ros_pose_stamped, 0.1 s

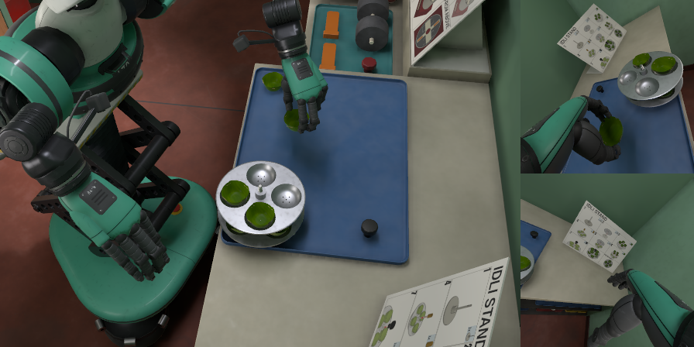R 447 -394 319, 0 0 -100, 99 -10 0, 96, tips 15 -12 123, 21 106 124, 4 106 125, -13 107 122, -28 104 102. L 504 96 137, -1 0 -100, -81 59 1, 51, tips 15 -13 125, 23 -79 126, 6 -79 126, -10 -40 64, -21 -39 58. Base. Camera 827 -714 1073, -28 54 -79, 90 44 -1
right_pose: {position: {x: 0.4470, y: -0.3944, z: 0.3187}, orientation: {x: -0.742, y: -0.670, z: 0.001, w: 0.001}}
right_gripper: {position: 0.0960}
right_thumb: {thumb_x: 0.0150, thumb_y: -0.0120, thumb_z: 0.1231}
right_index: {index_x: 0.0211, index_y: 0.1057, index_z: 0.1242}
right_middle: {middle_x: 0.0040, middle_y: 0.1063, middle_z: 0.1253}
right_ring: {ring_x: -0.0125, ring_y: 0.1067, ring_z: 0.1216}
right_little: {little_x: -0.0281, little_y: 0.1044, little_z: 0.1022}
left_pose: {position: {x: 0.5042, y: 0.0958, z: 0.1373}, orientation: {x: 0.453, y: -0.891, z: -0.001, w: 0.005}}
left_gripper: {position: 0.0507}
left_thumb: {thumb_x: 0.0147, thumb_y: -0.0132, thumb_z: 0.1248}
left_index: {index_x: 0.0235, index_y: -0.0789, index_z: 0.1258}
left_middle: {middle_x: 0.0064, middle_y: -0.0788, middle_z: 0.1255}
left_ring: {ring_x: -0.0096, ring_y: -0.0398, ring_z: 0.0644}
left_little: {little_x: -0.0208, little_y: -0.0389, little_z: 0.0582}
base: {forward: 0.0000, left: 0.0000, turn_left: 0.000}

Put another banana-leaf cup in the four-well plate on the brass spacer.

right_pose: {position: {x: 0.4472, y: -0.3945, z: 0.3187}, orientation: {x: -0.742, y: -0.670, z: 0.001, w: 0.002}}
left_pose: {position: {x: 0.5206, y: 0.0472, z: 0.1369}, orientation: {x: 0.410, y: -0.912, z: 0.002, w: 0.004}}
left_gripper: {position: 0.0485}
left_thumb: {thumb_x: 0.0147, thumb_y: -0.0150, thumb_z: 0.1247}
left_index: {index_x: 0.0231, index_y: -0.0790, index_z: 0.1257}
left_middle: {middle_x: 0.0064, middle_y: -0.0775, middle_z: 0.1254}
left_ring: {ring_x: -0.0096, ring_y: -0.0399, ring_z: 0.0641}
left_little: {little_x: -0.0212, little_y: -0.0389, little_z: 0.0590}
